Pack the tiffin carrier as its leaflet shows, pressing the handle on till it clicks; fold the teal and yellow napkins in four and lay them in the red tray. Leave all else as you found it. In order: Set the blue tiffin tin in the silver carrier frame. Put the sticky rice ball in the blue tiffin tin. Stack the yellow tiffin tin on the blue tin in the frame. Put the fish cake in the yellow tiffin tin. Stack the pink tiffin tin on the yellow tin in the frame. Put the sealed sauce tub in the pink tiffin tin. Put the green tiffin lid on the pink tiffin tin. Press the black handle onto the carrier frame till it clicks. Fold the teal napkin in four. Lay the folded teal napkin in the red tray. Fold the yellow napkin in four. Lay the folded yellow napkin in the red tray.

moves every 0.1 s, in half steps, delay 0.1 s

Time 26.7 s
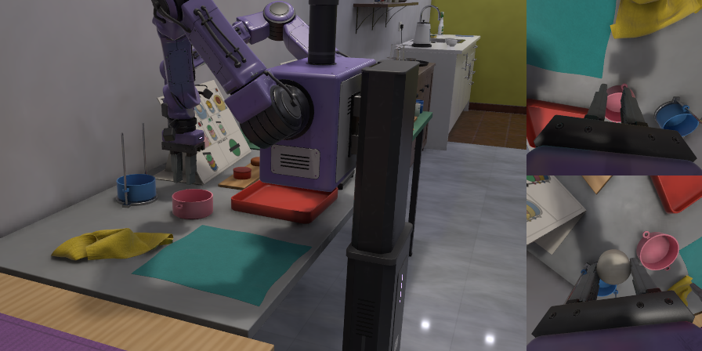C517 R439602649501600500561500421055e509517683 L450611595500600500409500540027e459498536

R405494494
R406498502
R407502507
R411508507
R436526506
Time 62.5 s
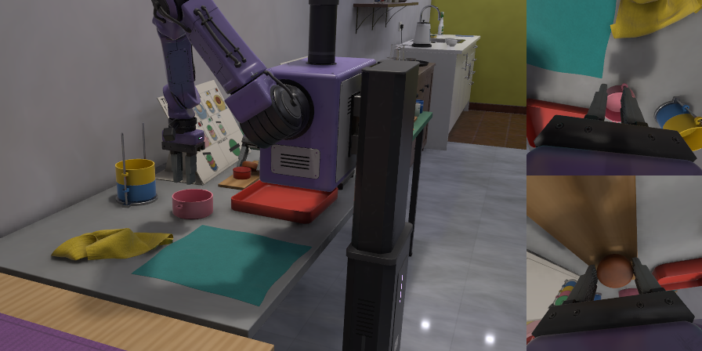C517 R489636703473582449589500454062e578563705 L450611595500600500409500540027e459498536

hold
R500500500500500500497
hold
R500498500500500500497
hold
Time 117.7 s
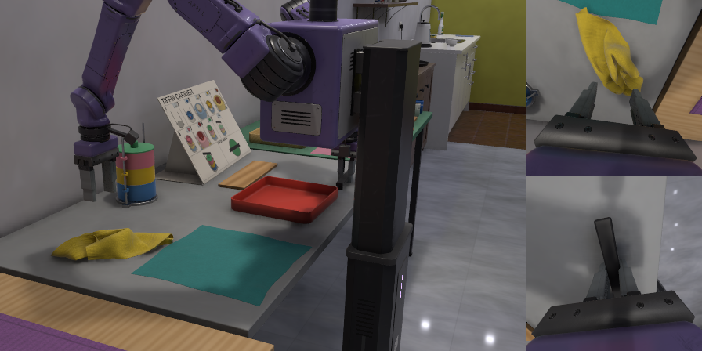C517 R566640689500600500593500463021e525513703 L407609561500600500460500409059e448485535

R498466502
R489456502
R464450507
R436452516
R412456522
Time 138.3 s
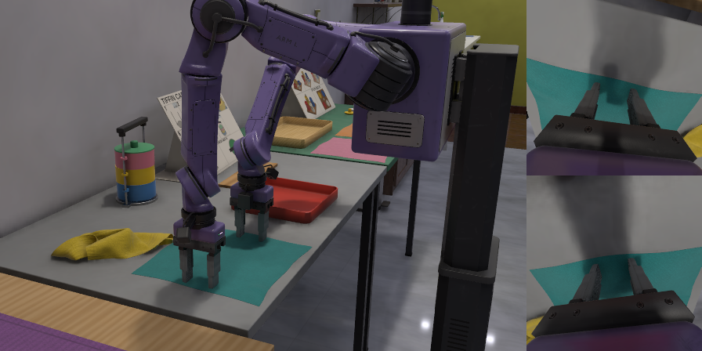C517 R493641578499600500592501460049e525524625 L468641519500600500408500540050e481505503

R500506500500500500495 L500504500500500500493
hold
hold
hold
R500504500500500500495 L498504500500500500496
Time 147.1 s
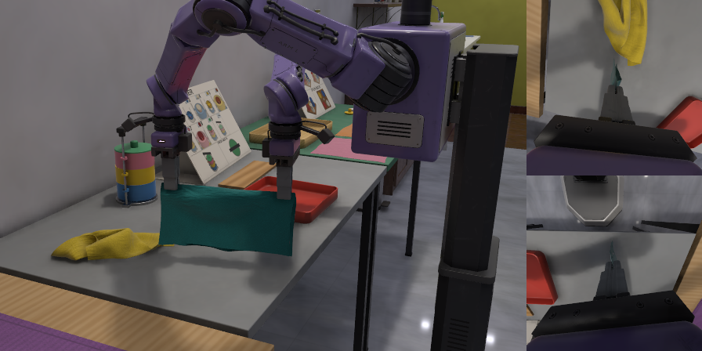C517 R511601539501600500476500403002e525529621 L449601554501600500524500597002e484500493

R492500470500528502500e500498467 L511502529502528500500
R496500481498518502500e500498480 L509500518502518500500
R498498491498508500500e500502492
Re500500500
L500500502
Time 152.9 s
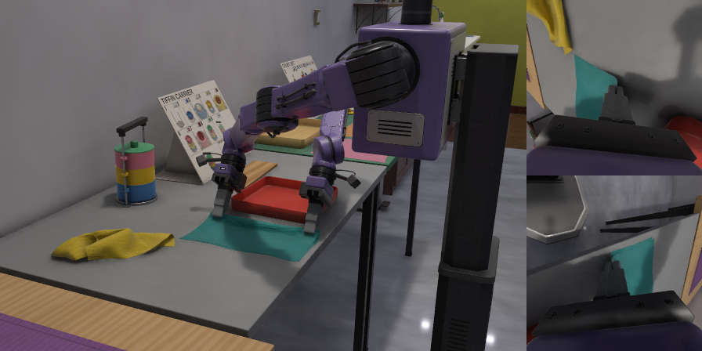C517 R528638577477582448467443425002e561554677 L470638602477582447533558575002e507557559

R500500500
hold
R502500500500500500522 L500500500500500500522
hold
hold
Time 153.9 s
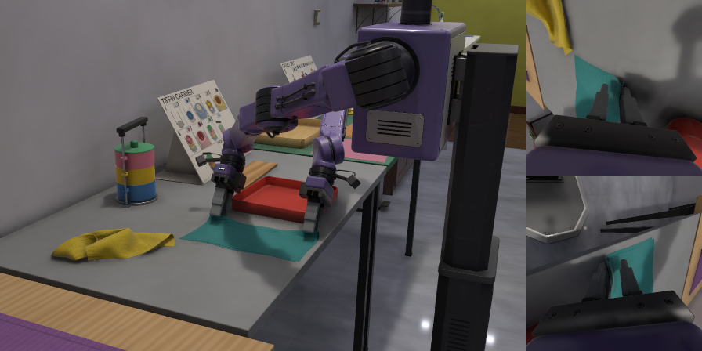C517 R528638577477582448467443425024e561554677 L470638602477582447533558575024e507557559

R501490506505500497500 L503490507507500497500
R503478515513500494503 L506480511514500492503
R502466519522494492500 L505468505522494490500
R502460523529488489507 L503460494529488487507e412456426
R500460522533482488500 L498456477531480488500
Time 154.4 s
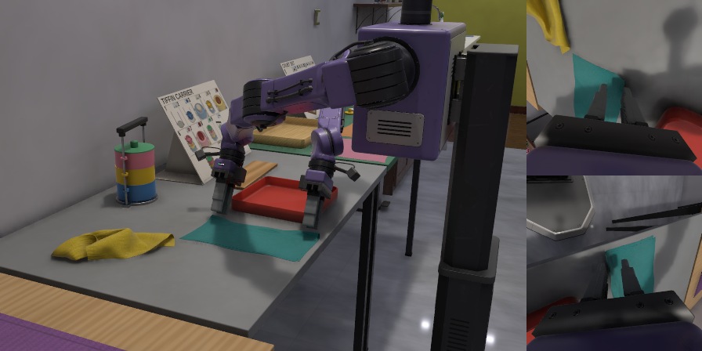C517 R529634580481587455467451419032e559550677 L471634603481587455533549580032e500553555

R498462520533478488504 L498460467531476488504
R494466519531472490500 L498466457529472489500
R492470519526468493500 L499472453526468493500
R488478520521466496500 L500476449522466494500
R486482522517464497504 L502482447517464497504e468482414
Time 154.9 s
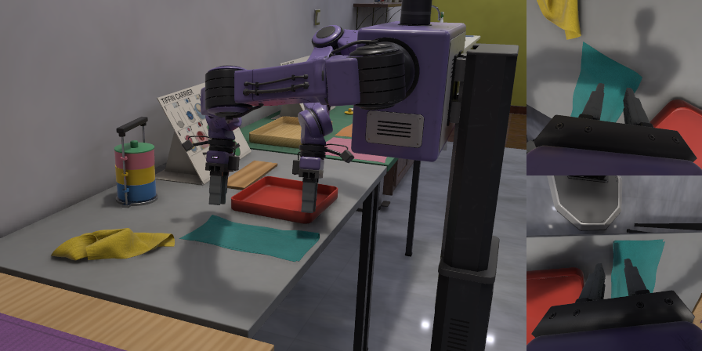C517 R527625585495597475484475404036e546530670 L471625594495597476516525596036e481543529

R483486523515462497500 L506486448515462497500e475488418
R479488523513462498500 L508490449513460498500e481490427
R477492522510460500500 L509492451510460500500e486488434
R476494520510460502503 L513494452508460500503
R474496519508460502500 L517496454506460499500
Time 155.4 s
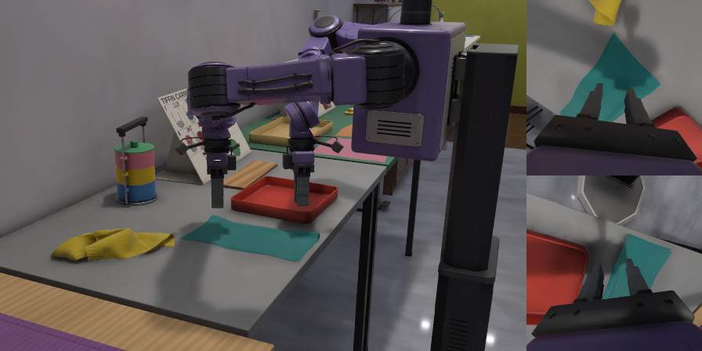C517 R523623589502599484511484402043e544526667 L472623584501599485489515598043e477540515

R472496517508462502500e493500493 L517496456506460499500
R469498512508462502500e493504495 L518496459506460501500
R469498510507460503500 L519496463506460501500
R468498508506460503500 L521498465506460503500
R466498506506460503503 L521498467504460503503e503494454
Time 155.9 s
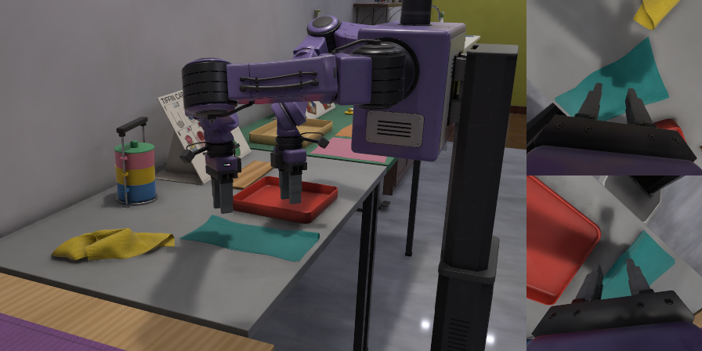C517 R516622593504599491542490410043e542526665 L476622574504600491458510590043e476537502

R465498503506460503500 L522498470504460503500
R465498499506460503504 L524500472504460503500
R464498497504460503500 L523500474504462503500
R466498496503460505500e487512483 L523498478504462503500
R465498493503460505500e487514483 L524498482504460503500
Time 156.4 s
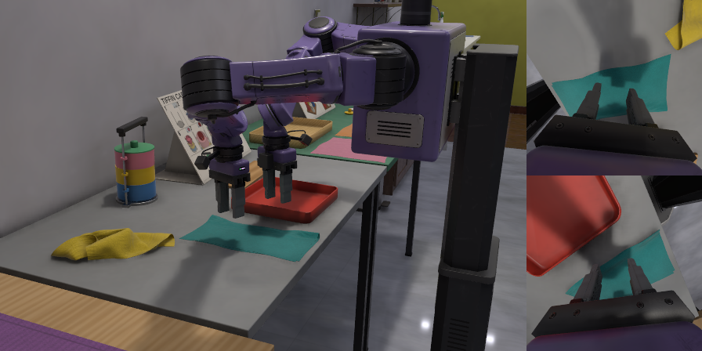C517 R508622593504600496568494427047e539526661 L482622567504600496432505573046e477535493

R467498492503460505500e487514483 L523498484504460503503
R468498488503460505503e487512483 L523498486503460505500
R468498486503462505500 L519498487503462505500
R474500487501468504500 L516500491501468504500e502500488
R480500490501476504500 L513500494502476502500
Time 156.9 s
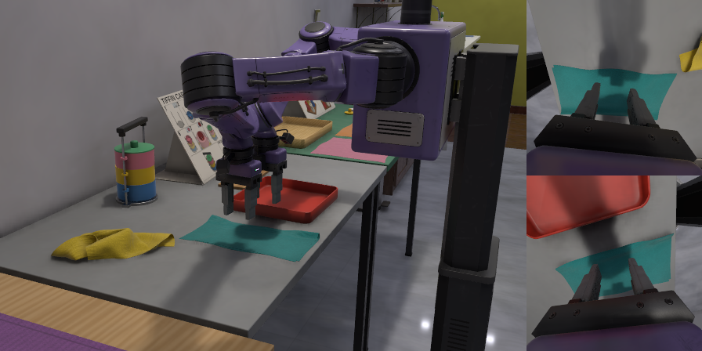C517 R501621590502600499588498452050e536529658 L487621564501600500412501548049e478533488

L507500497500486500500
R496498497500494502500 L504498499500494500500
hold
R500500500
hold
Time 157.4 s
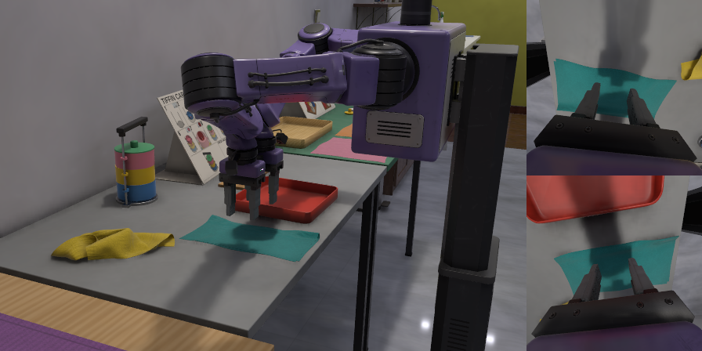C517 R499621589500600499592500460050e535530656 L488621563500600500408500540049e478534487

R500502500 L500502500
R500510500 L500510502
R498520500502500500503 L500520502500500500503
R498532500 L498532502
R496542499 L497542504
R498548500 L497548504
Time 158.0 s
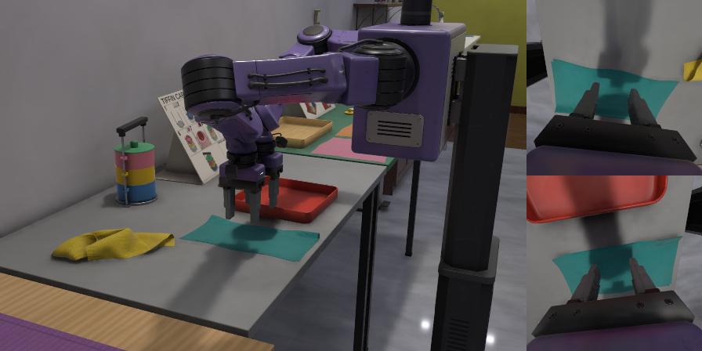C517 R499624589500600500592500460053e535532655 L488624564500600500408500540052e478535488

R496550501e498536491 L497550504500500500503e499530514
R496550501 L497550504e502534513
R496548499500500500503 L499548504
R498542500 L499540504
R498530500 L500530502
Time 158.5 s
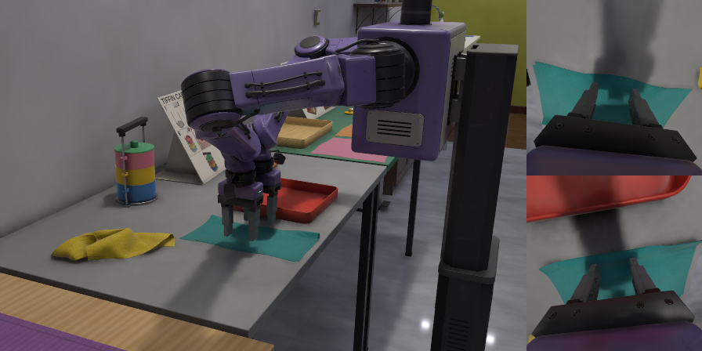C517 R498636589500600500592500460056e534539652 L487636565501600500408501540055e478541491

R500518500 L500518500
hold
hold
hold
hold
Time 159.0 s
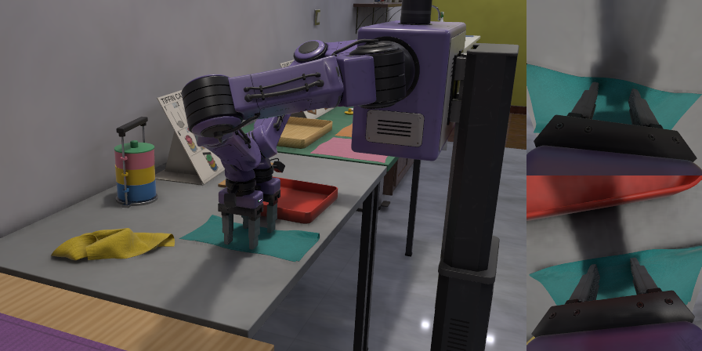C517 R498640589500600500592500460056e533542651 L487640565500600500408501540055e478543492

R500502500
R500504500 L500504502
R500506500 L500506500
R500506500 L500506500
R500508500 L500506500
R500508500 L500506500
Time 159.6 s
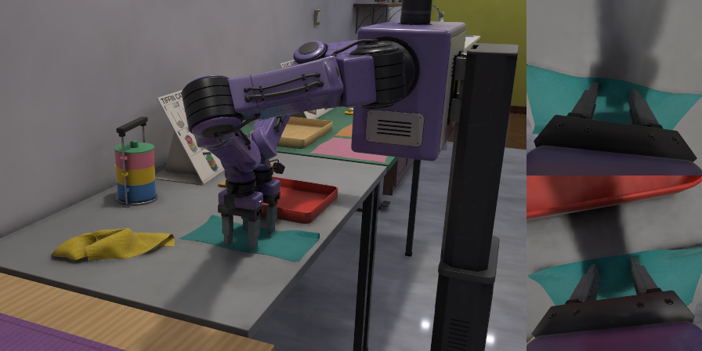C517 R497641589500600500592500460056e533542651 L487641565500600500408500540055e478544493

hold
R500508500500500500493 L500508500500498500494
L500506500
hold
R500506502
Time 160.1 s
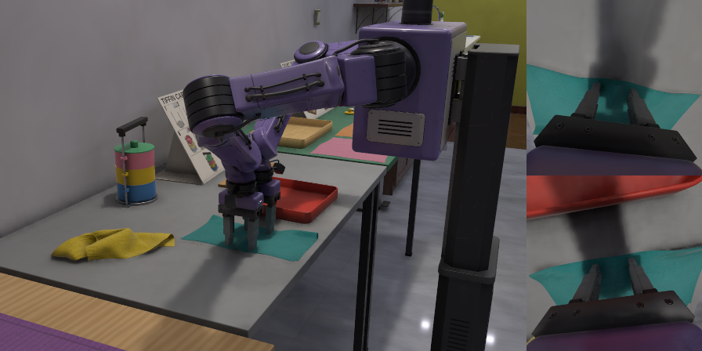C517 R497641589500600500592500460049e533542651 L487641565500600500408500540049e478544493

R500506502500500500495 L500506500500500500495
hold
R500506502500500500495 L500506498500500500495
hold
R502506502500500500494 L498506500500500498495
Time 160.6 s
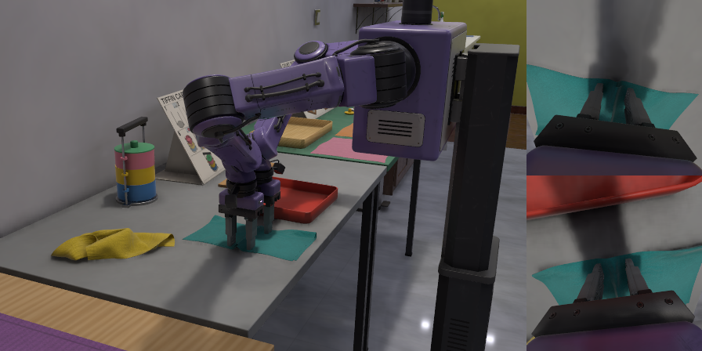C517 R497641589500600500592500460040e533542651 L487641565500600500408500540040e478544493

hold
R502506500500500498495 L498506500500500500494
hold
R500506500500500498495 L500506498500500500496
hold
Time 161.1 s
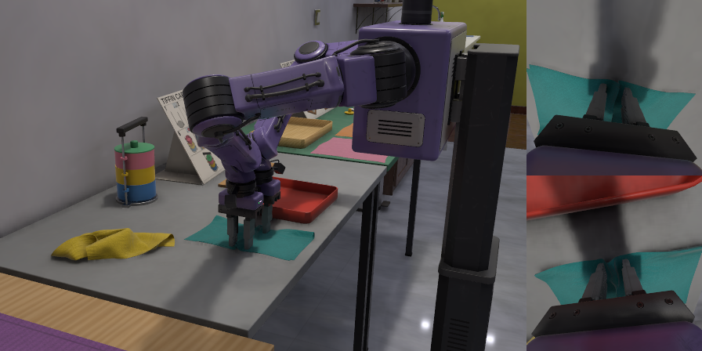C517 R497641589500600500592500460025e533542651 L487641565500600500408500540025e478544493

R500508502500500500494 L500506498500500500494
hold
R502506502502500498495 L500506500500500500494
hold
R502506500500500498492 L498508500500500498493
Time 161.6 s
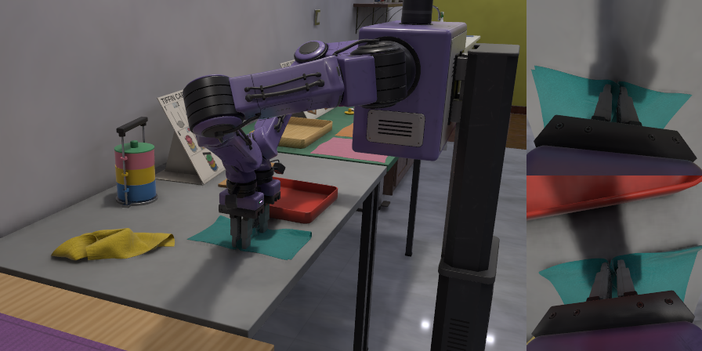C517 R497641589499600500592501460015e533542651 L487641565500600500408500540015e478544493

R502508500
L498506498500500500495
hold
hold
R502506502
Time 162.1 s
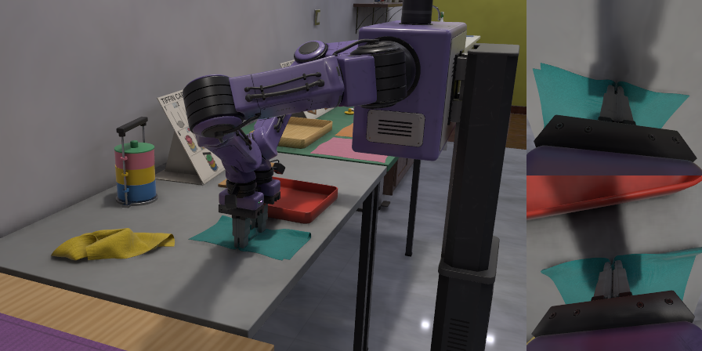C517 R497641589500600500591500460006e533542651 L487641565500600500408500540003e478544493

hold
hold
hold
R502508502
hold
L498508498
hold
R502506502
hold
R502508502 L498506498
hold
hold
hold
R502506502 L498508498
hold
hold
R502508502 L498506498
hold
hold
hold
L498508498
R502506502
hold
L498506498
R502508500
hold
hold
L498508498
R502506502
hold
L498506498
R502508502
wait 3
R502506502 L498508498
hold
hold
R500508502
L498506498
hold
hold
R502506502
L498508498
hold
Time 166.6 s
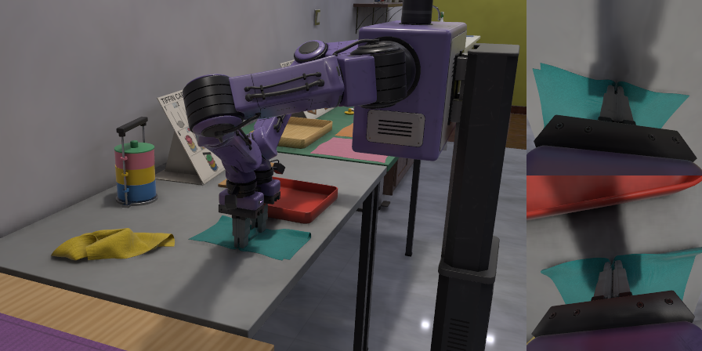C517 R497641589500600500591500460006e533542651 L487641565500600500408500540003e478544493

hold
R502508502 L498506498
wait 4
R502506502
R502494502 L498494498
R502480500502498498500 L498480498498500498500
R500458500 L498458500
R500440500e502464511 L500442500e498470487
R502432500500500500495e505460515 L502432500e499466484
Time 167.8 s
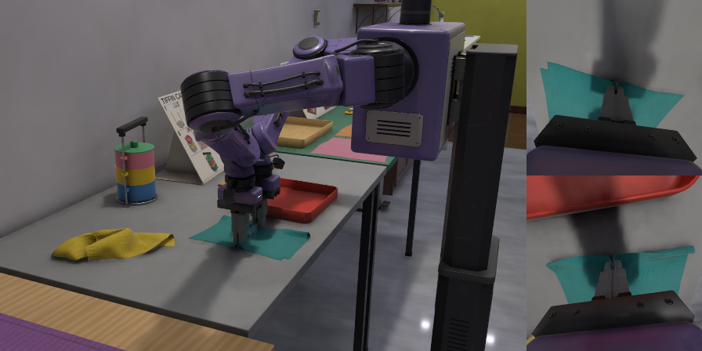C517 R497636589500600501592500460004e533539651 L487636565501600500408501540003e477541492

R502430500e507460516 L502430500e500466488
R500430500e506456511 L500430500e501462486
R500430500e506456509 L500432500e500466488
R500432502e508456510 L500432502
R498432508e513460517 L500432508
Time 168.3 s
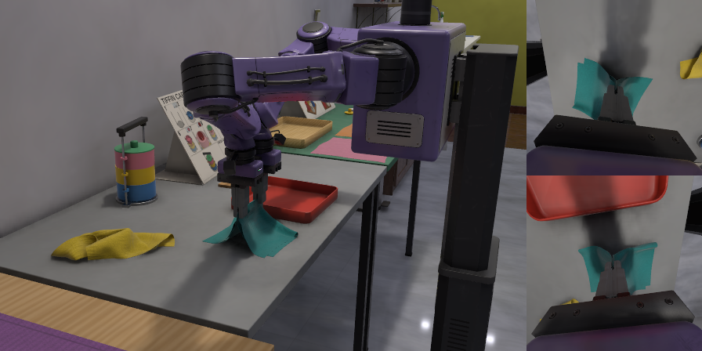C517 R498620589500600500592500460003e534529654 L487620565501600500408501540003e478533488

R500432512e515462517 L500432512
R501434518e517462518 L499434516
R499438524e521464520 L499438526
R498442532e526466525 L498442534
R496450544e529474530 L498450544
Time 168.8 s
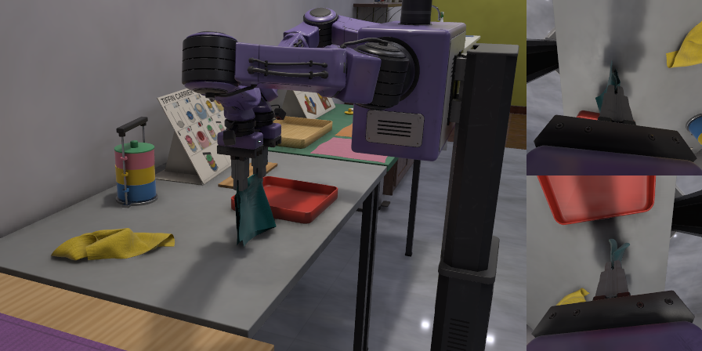C517 R497605593500600500592500460003e538520658 L487605569501600500408501540003e478525488

R496458552e532482535 L496456552
R497466560 L497468558
R496476564500502500500 L496474564
R495484566 L495484566500502500500
R495492568 L495490568
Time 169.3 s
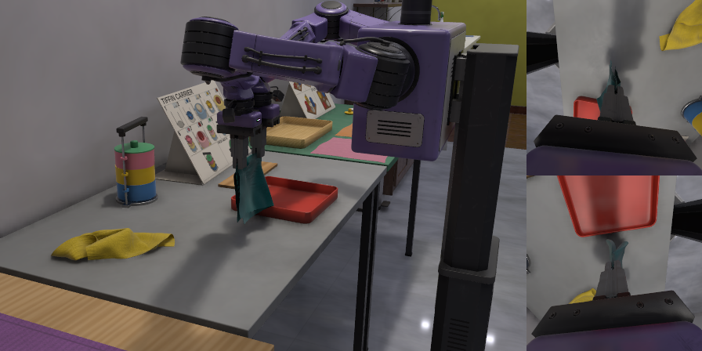C517 R496596607500600500592500460003e547515668 L485596583501600499408501540003e477519502

R497496569e536508533 L495496570e500508565
R495498568e536512533 L495498570
R497500569e533512529 L497500569
R497500569e534508527 L497500569
R499500569500502500500e536508527 L499500569
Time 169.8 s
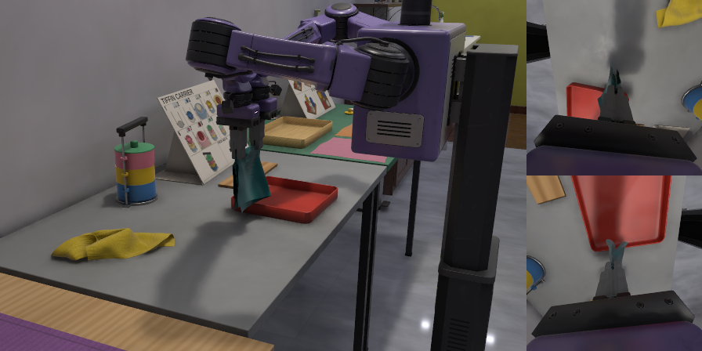C517 R495596621500600500591500460003e554517674 L484595597501600499409501541003e477521515

R499500569e536508525 L499500569502502502500
R501502571e534510523 L501502569
R503502570e538510524 L501504569
R507504569e537510521 L503504570
R509504569502502500500e535508519 L507504571
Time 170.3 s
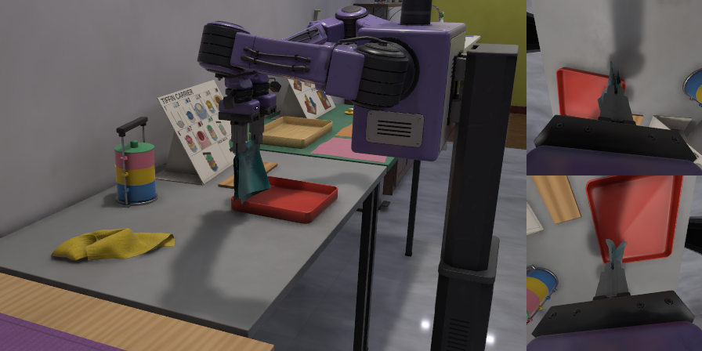C517 R495596637500600500591500459003e563519681 L484596613500600499409501542003e481523530

R511506567e537510519 L511504569500502500500
R513506568e535510517 L513506568
R516510566500502500500e539514518 L516508566
R516508564 L516510564
R516508554 L514508554502502500500
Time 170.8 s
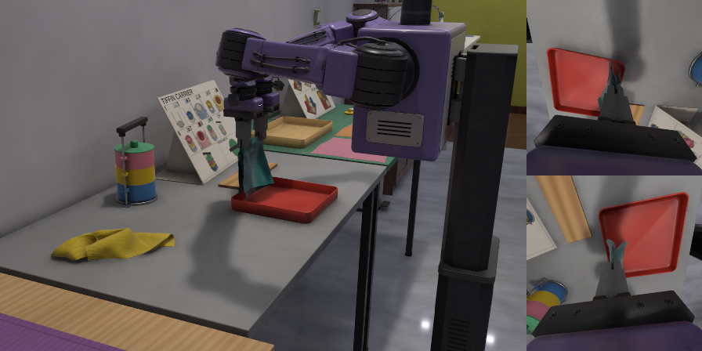C517 R498598653500600501591500458003e571521685 L487597629501600499410501543003e488527546

R512506541 L511506541
R508502522 L506504522
L502502509
hold
R498500500
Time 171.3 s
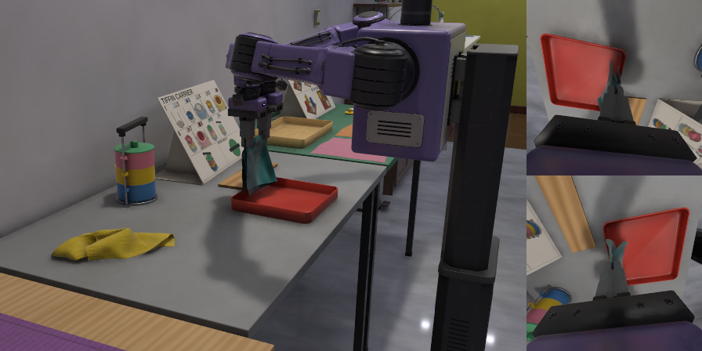C517 R500598660500600501590500457003e577522687 L489599636500600500410501543003e494530554

hold
hold
hold
hold
hold
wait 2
